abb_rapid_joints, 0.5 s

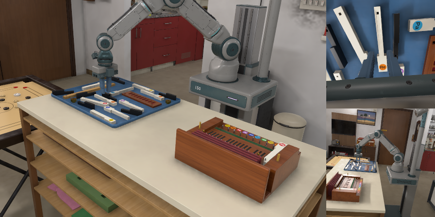R joints 27 47 -6 85 6 48 55, 565 -308 61, 1 -1 -100, -100 0 -1, 23. Torso joints 521. Base. Camera 1388 764 551, -69 -60 -39, -67 74 4
MoveAbsJ [27.0,46.5,-6.4,84.8,5.7,48.4,54.8], vmax, fine, tool0;
g_MoveTo 22.9;
Set_torso [521.3];
Set_base [0.0,0.0,0.0];

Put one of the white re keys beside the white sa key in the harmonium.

MoveAbsJ [29.7,51.8,-6.2,81.4,6.2,46.6,52.3], vmax, fine, tool0;
